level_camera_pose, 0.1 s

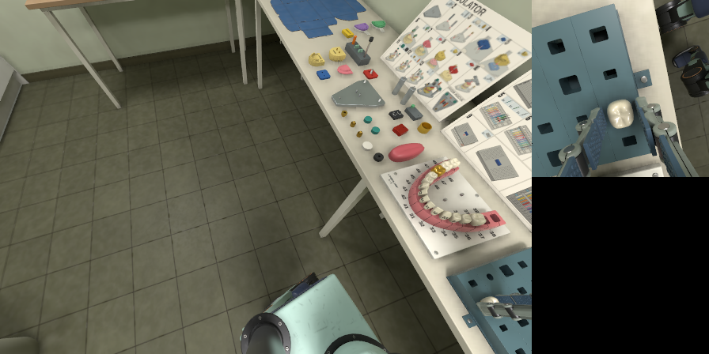R 510 551 -10, 0 100 0, -96 0 -29, 39. Base. Camera 614, 0 87 49, 100 0 0
R627638247500600500404500471039 B500500500

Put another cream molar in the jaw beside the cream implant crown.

R628639248500600500404500471024
